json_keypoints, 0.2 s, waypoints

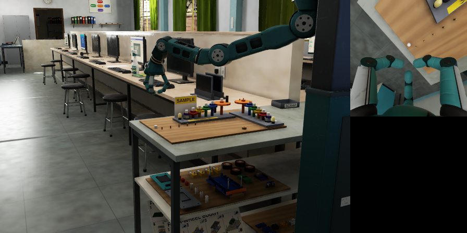R 589 406 948, 0 0 -100, -91 -41 0, 23, tips 0 -20 136, 17 10 136, -17 10 136. Base. Camera -960 968 1241, 89 -38 -24, -40 -92 0
{"arm": {"points": [588.8, 405.7, 1068.5, 608.8, 414.6, 948.5, 569.4, 397.0, 948.4], "thumb": [0.0, -19.7, 136.0], "index": [17.4, 10.0, 136.2], "middle": [-17.2, 10.0, 136.2]}, "base": [0.0, 0.0, 0.000]}

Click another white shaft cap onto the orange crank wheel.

{"arm": {"points": [588.8, 405.9, 1048.3, 608.8, 414.8, 928.4, 569.4, 397.1, 928.3], "thumb": [0.0, -19.8, 136.0], "index": [17.7, 10.0, 136.3], "middle": [-17.1, 9.7, 136.0]}}
